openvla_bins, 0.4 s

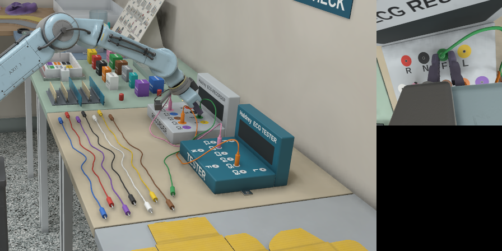R 26 -53 1749, 52 68 52, 37 37 -85, 16. Base. Camera 659, 8 -93 -37

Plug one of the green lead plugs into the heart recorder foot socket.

124 123 123 123 125 130 91 128 128 128
